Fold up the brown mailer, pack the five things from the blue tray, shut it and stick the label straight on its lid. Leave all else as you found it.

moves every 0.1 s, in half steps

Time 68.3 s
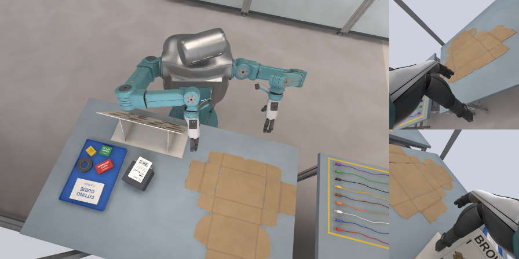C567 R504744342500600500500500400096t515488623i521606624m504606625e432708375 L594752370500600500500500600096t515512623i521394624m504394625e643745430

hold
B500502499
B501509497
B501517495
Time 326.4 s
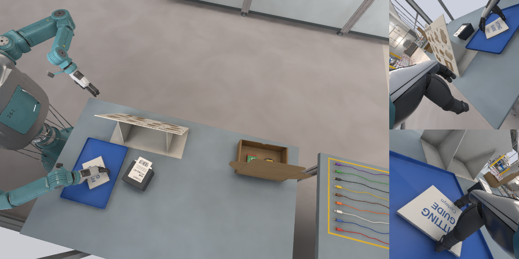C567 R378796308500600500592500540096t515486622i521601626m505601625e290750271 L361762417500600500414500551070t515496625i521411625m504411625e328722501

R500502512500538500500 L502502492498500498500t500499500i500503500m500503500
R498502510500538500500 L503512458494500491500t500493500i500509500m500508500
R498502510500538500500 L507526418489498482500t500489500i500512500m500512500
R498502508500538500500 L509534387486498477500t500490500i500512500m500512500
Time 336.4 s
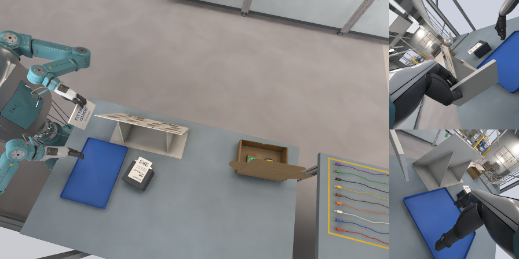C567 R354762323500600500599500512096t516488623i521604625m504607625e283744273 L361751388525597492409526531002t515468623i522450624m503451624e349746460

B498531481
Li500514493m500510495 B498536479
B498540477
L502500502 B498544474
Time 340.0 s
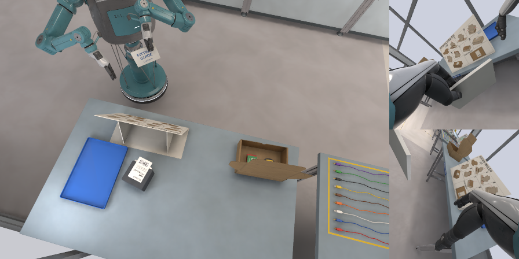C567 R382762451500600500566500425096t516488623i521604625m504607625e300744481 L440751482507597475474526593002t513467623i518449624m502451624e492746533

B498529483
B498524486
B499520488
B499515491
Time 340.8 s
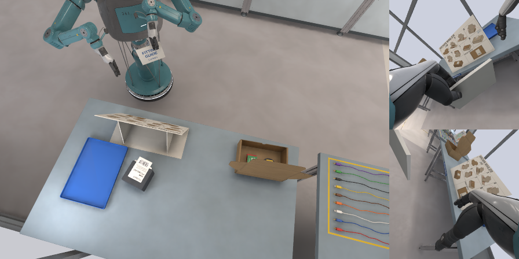C567 R388762457500600500561500421096t516488623i521604625m504607625e308744492 L447751485505597474480526594002t513467623i518449624m502451624e502746532

hold
B501502499
B503505498
B506509497
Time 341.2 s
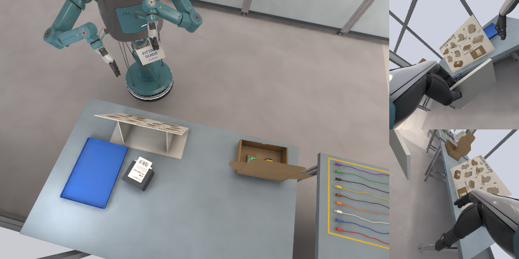C567 R388762457500600500561500421096t516488623i521604625m504607625e308744492 L448751484505597474480526594002t513467623i518449624m502451624e503746532

B508513497
B511516495
B513520494
B515523493
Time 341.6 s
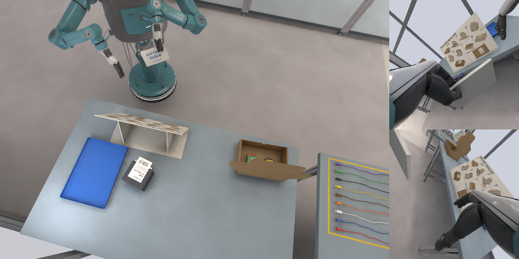C567 R395762455500600500560500420096t516488623i521604625m504607625e315744491 L455751481505597474482526595002t513467623i518449624m502451624e510746528

B518527492
B521530490
B523533489
B524536488
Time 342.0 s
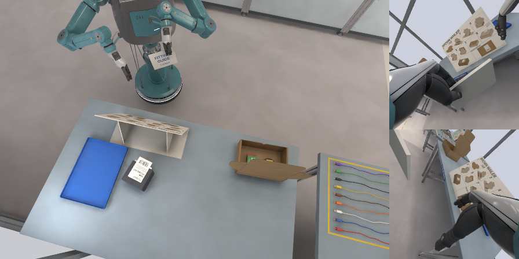C567 R407762450500600500557500418096t516488623i521604625m504607625e327744489 L468751474504597474485526595002t513467623i518449624m502451624e524746520

B526539488
B529542487
B531545486
B532548485
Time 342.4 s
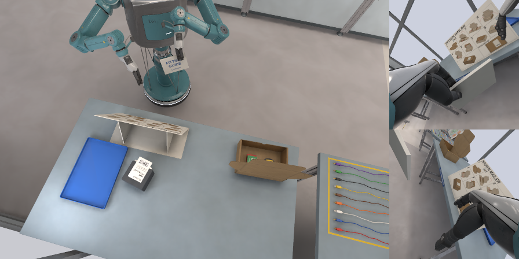C567 R422762444500600500554500416096t516488623i521604625m504607625e345744485 L483751466503597474488526596002t513467623i518449624m502451624e542746509

B533550484
B535551483
B537553483
B538555483
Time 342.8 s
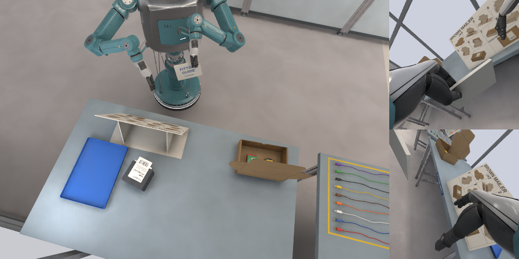C567 R443762434500600500549500413096t516488623i521604625m504607625e367744480 L506751452502597474494526596002t513467623i518449624m502451624e565746494

B539557482
B540558481
B540559481
B541559481
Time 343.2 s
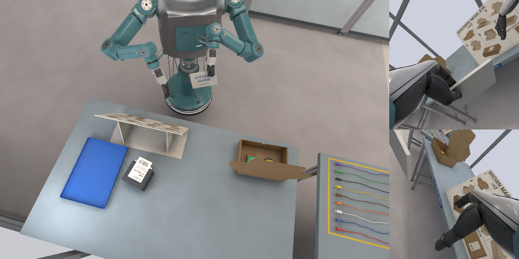C567 R465762422500600500544500410096t516488623i521604625m504607625e390744473 L529751437500597474499526597002t513467623i518449624m502451624e589746475

B541560481
B542561481
B542561481
B542560481
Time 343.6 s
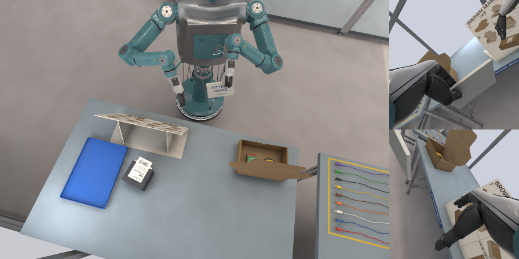C567 R486762409500600500539500408096t516488623i521604625m504607625e415744464 L551751420499597474505526596002t513467623i518449624m502451624e614746454

B541560481
B541560481
B540559481
B540558481
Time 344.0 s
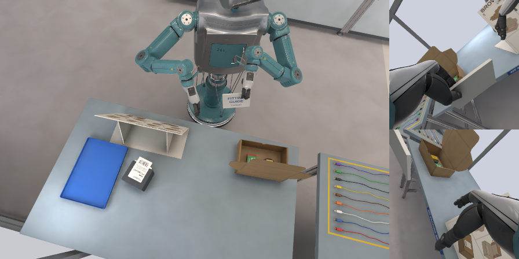C567 R507762394500600500533500406096t516488623i521604625m504607625e439744454 L572751402497597474511526596002t513467623i518449624m502451624e636746432

B539556482
B538555483
B536553483
B535551484
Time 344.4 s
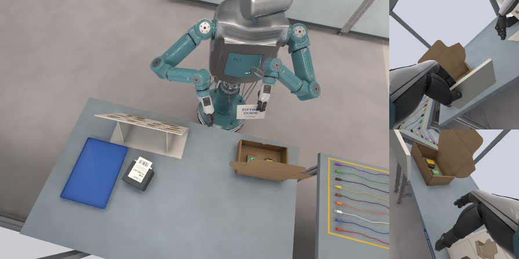C567 R524762380500600500528500404096t516488623i521604625m504607625e460744443 L590751384496597474516526595002t513467623i518449624m502451624e656746410

Lt498475489m503510494 B534549484
B532547485
B530545486
B528542487
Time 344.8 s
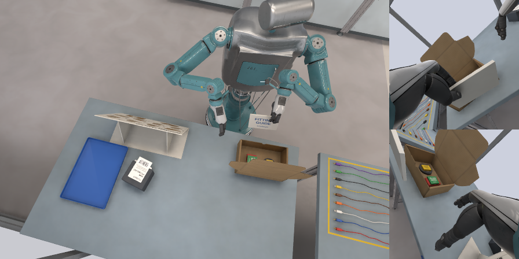C567 R539762367500600500524500403096t516488623i521604625m504607625e478744433 L604751368494597475520526594002t512467623i518450624m502450625e672746391

B527539487
B525536488
B522533490
B520530491
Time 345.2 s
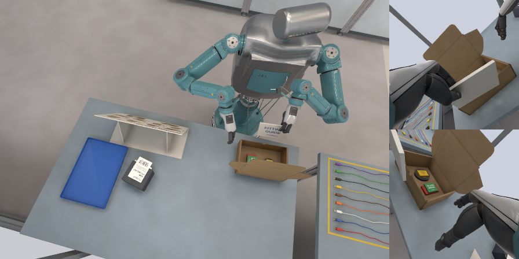C567 R549762357500600500520500402096t516488623i521604625m504607625e491744424 L615751356494597475523526594002t512467623i518450624m502450625e684746376

B518527492
B515523493
B513519494
Lt500476491 B511516495
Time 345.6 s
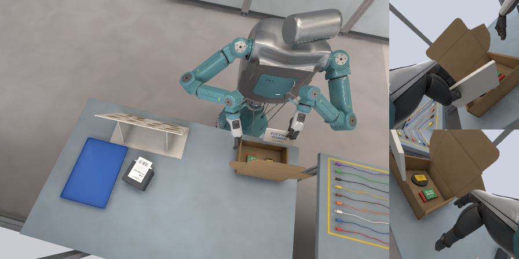C567 R555762351500600500518500402096t516488623i521604625m504607625e499744419 L621751348493597475525526593002t512467623i518450624m502450625e691746366

B508512496
B505508497
B503504498
hold
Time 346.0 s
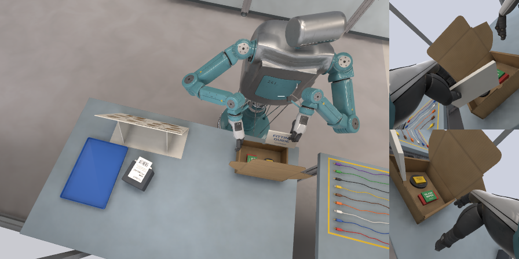C567 R557762349500600500518500402096t516488623i521604625m504607625e503744417 L623751345493597475526526593002t512467623i518450624m502450625e694746362

hold
hold
Lt501475490i502515493
hold
hold
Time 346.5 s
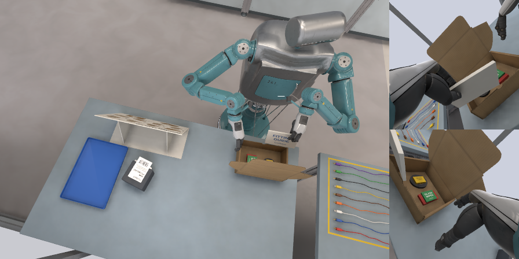C567 R557762349500600500518500402096t516488623i521604625m504607625e502744417 L622751345493597475526526593002t512467623i518450624m502450625e693746362

L485508485489500504500
L470518469478500506500
L459526459470502508500
L452530454465502511500
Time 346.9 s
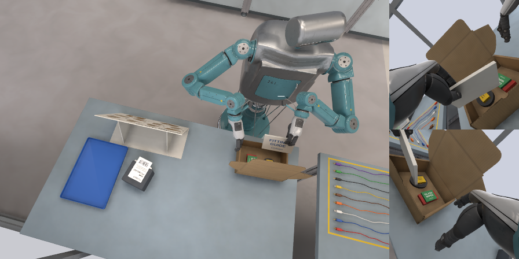C567 R557762349500600500518500402096t516488623i521604625m504607625e502744417 L618753341490593465525536590002t512467623i518450624m502450625e694748363

L453536452465500511500
L456542454465500511500
L466560465467502510500e504532519
L480576478474502509500e510536522
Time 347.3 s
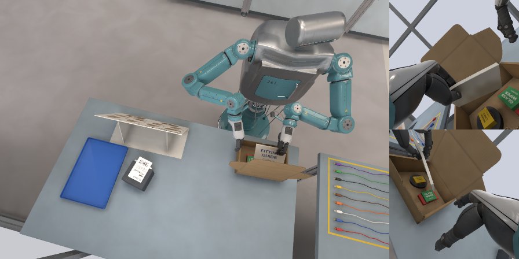C567 R557762349500600500518500402096t516488623i521604625m504607625e502744417 L608763329483579441522561576002t512467623i518450624m502450625e693754366

L492582490484502507500e511536525
L498578500496502501500e508530522
L501560504513500497500
L501540506528500491500
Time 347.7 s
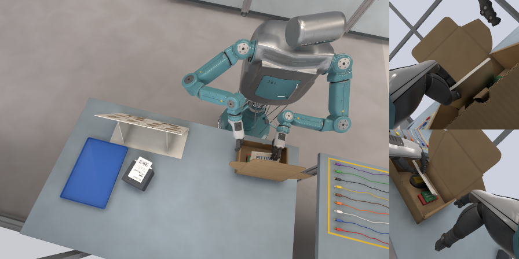C567 R557762349500600500518500402096t516488623i521604625m504607625e502744417 L607779328482577439522564574002t512467623i518450624m502450625e694760370

L500526508537500491500
L500520508537500489500t502475490
L501518506537500489500e488484487
L501516506537500489500
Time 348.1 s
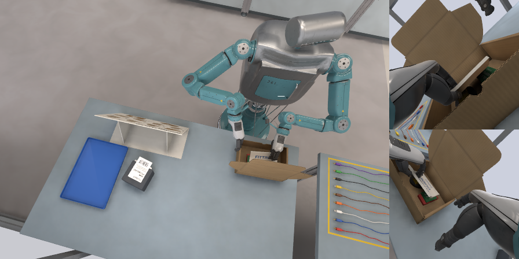C567 R557762349500600500518500402096t516488623i521604625m504607625e502744417 L607784330488591461526541587002t513468624i518450624m503451624e692758368

L501516504535500489500
L501516506531500490500t500480493i502512494m502508496
L501512504520500494500t500493498i501504499m501503499
Lt500501500i500499500m500499500
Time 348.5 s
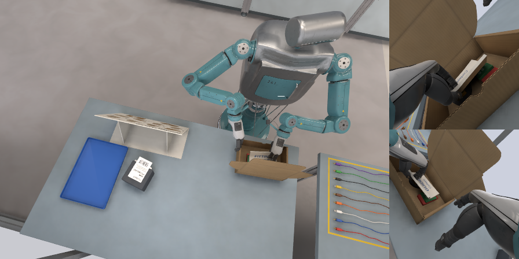C567 R557762349500600500518500402096t516488623i521604625m504607625e502744417 L607786332493598479527522594004t513469624i518450624m503450624e690756367

Li499499500
Lt499499500i499498500m499498500
Lt499497499i499498500m500498500
Lt500499499i499492500m499493500
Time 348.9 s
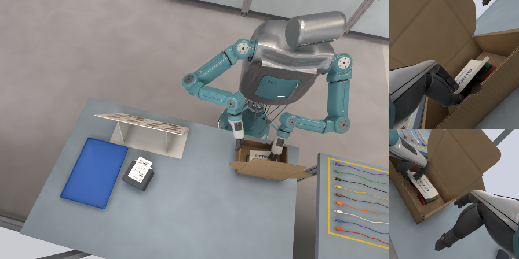C567 R557762349500600500518500402096t516488623i521604625m504607625e502744417 L607786332494598480528521594013t513476625i517447624m502448624e690756367

Lt501504499i500485500m500486501
Lt501510499i503478500m500479501
Lt502509499i504479499m501481500
Lt501505500i504490501m503488500
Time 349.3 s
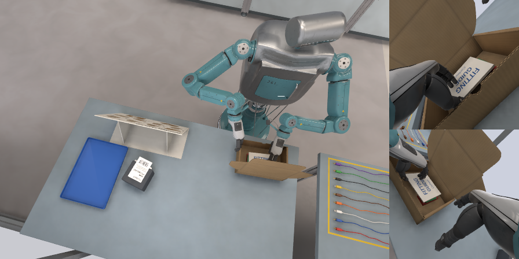C567 R557762349500600500518500402096t516488623i521604625m504607625e502744417 L607787332494598480527521594043t514484624i519424624m502427624e690757367

Lt501499500i502500501m502497500
Lt500496501i501505501m501502501
Lt500495501
hold
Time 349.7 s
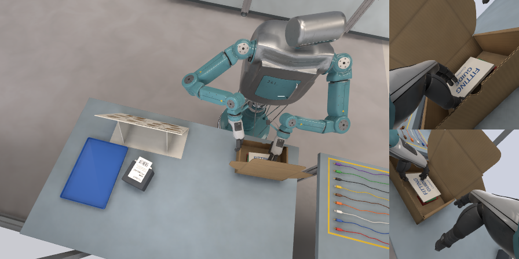C567 R557762349500600500518500402096t516488623i521604625m504607625e502744417 L607787332494598480527521594042t515482624i521425625m504425625e690756367

Lt500498500
hold
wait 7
L500496500502500498500
L500478500511500496500
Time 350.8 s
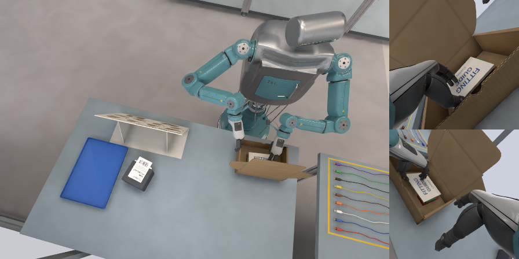C567 R557762349500600500518500402096t516488623i521604625m504607625e502744417 L608787332495598481527520594040t515480625i521426625m504425625e690756367

L500456502517500495500
L499438504520502494500e480460476
L503426505520502494500t500503500i500497500m500497500e483454474
L523422507517504495500t500509500i500492500m500492500e500456480
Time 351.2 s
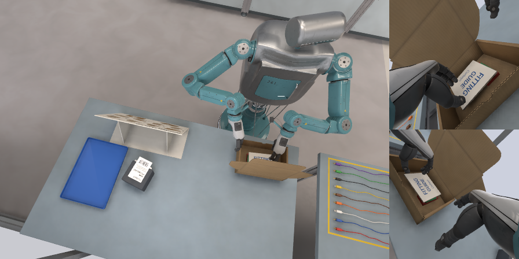C567 R557762349500600500518500402096t516488623i521604625m504607625e502744417 L608775333498600494528506596041t515481625i521425625m504425625e686749362

L547426512513506497500t500514500i500487500m500487500e528464485
L576452518507510497500t500512500i500488500m500489500e566480499
L598480522502514498500i500493500m500493500
L607494524500514498500
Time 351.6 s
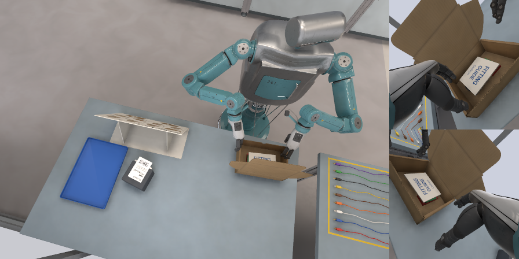C567 R557762349500600500518500402096t516488623i521604625m504607625e502744417 L622764337500600499535501594068t515495625i521411625m504412625e699744362

L607496524500514498500
L607496524502514498500
L605498524502514500500
L596498522500514500500
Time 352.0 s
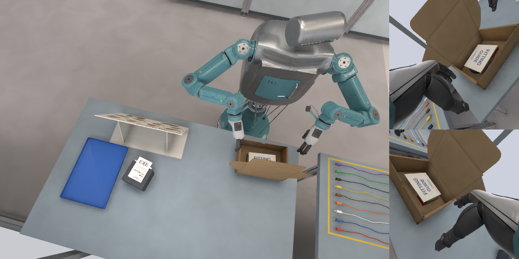C567 R557762349500600500518500402096t516488623i521604625m504607625e502744417 L645763342500600500545500589070t515496625i521411625m504411625e723743373

L580496518500512498500
L547498512
L516500503
hold
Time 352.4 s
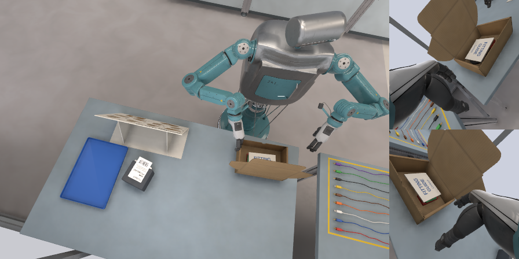C567 R557762349500600500518500402096t516488623i521604625m504607625e502744417 L656762345500600500550500587070t515496625i521411625m504411625e735740381

hold
hold
hold
hold
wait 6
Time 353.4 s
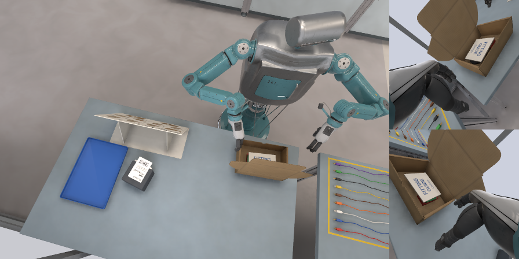C567 R557762349500600500518500402096t516488623i521604625m504607625e502744417 L656762345500600500549500587070t515496625i521411625m504411625e735740381

R523466488488508500500t499507501i500498500m500497500 L501494486502494519500t500498500i500503500m500503500
R546430475476516499500t499512501i500492500m500491500 L502488470507486536500t500492500i500509500m500508500e534492533
R564404468469522500500t500515501i500489500m500488500 L506486462509482545500t500488500i500513500m500512500
R571396463467524501500t500512500i501491499m500488500 L506486460509480547500t500489500i500506500m500511500
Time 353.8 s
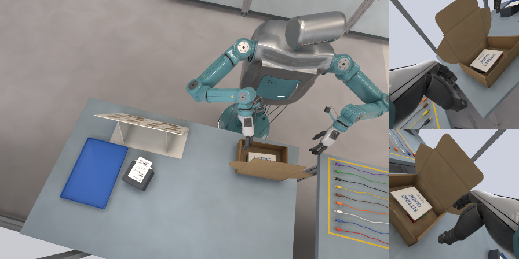C567 R567747343499599483505483402077t515502625i521593626m504596625e508742407 L655760339475597504540507592051t515487625i521421625m504420625e740739386

R571392461463526501500t500512500i501491500m500488500 L504486460507480546500t500497500i500505500m500505500
R572392460463526501500t500513500i500488500m500488500 L504486460506480548500t500497500i500503500m500502500
R571398451467524501500t500514500i500488500m500488500 L502486462508480549500t500500499i500501500m500501500
R572410439471520500500t500511500i500489500m500488500 L502486462508480549500t500493499i500505499m500504499
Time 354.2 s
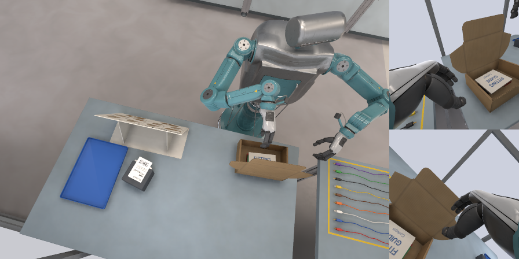C567 R582724332494591460488459409048t515517625i521579625m504581625e526732387 L654756330443582503522512597044t515483624i521424625m504424625e744739393

R565432419480512500500t500508500i500489500m500488500 L501488464507480546500t500499500i500501500m500501500
R556454405490504500500t500502500i500495500m500495500e564456464 L501490464507480546500t500494500i500504500m500502500
R539484410t500502500i500496500m500495500e547472479 L499490463509480547500t500501500i500498500m500498500
R523512425498500500500t500504499i500496499m500498500e531494490 L497490463508480549500
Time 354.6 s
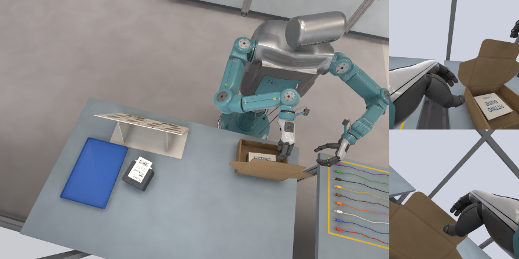C567 R592716316492589455484454413035t515522625i521572626m504573625e540723379 L654753323421562498506511599037t515479624i521427625m504426625e745743397

R509538447t500501500i500498500 L497488463506480548500i500498500
R497552463t500504500i500497500m500499500 L497490463507480546500
R494540478t500499500i500501500 L495490454509480547500
Ri500501500 L493492445507482544500
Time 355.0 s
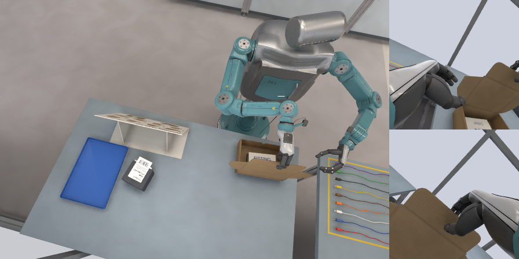C567 R593724307492588454484453413030t515525624i521569625m504571625e542727379 L652749313405527487487503599042t515481624i521425625m504424625e740753399

L489494432504488529500
Rt500502500i500498500m500497500 L487496426501494515500
Rt500504500i500495500m500495500 L490498449
Rt500504500m500495500 L496500481
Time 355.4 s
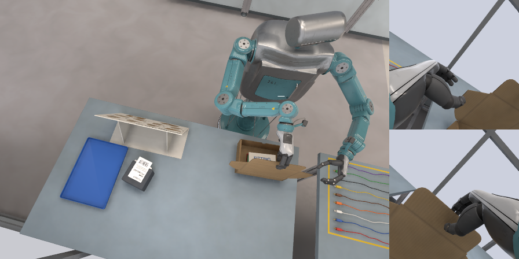C567 R593724307492588454484453413025t515526624i521567625m504567625e542727379 L650748300403517484483500599042t515481624i521425625m504424625e732758392

Rt500504500i500495500m500495500 L500500498500498500500
Rt500504500i500495500m500495500
Ri500495500m500495500
Rt500503500i500495500m500495500
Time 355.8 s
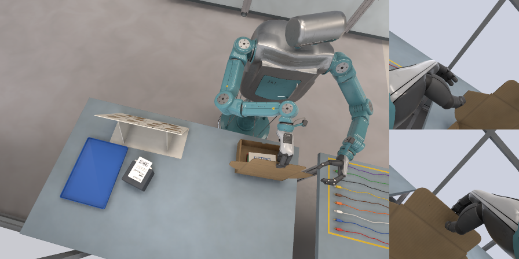C567 R593724307492588454485453413016t515530624i521562625m504562625e542727379 L650748300403517483483500598042t515481624i521425625m504424625e731758391

Rt500504500i500495500m500495500
Rt500504500i500495500m500495500
Rt500504500i500495500m500495500
Rt500504500i500494500m500495500
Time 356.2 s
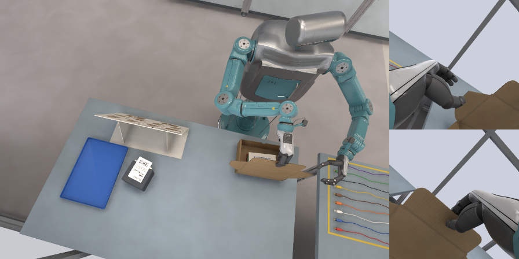C567 R593724307492588454485453413005t515535624i521555626m504555626e542727379 L650748300403517483483500598042t515481624i521425625m504424625e731758392

Rt500504500i500495500m500495500
Rt500501500i500498500m500499500
Rt501511496i499492496m500497498
Rt502522491i498485493m500494496
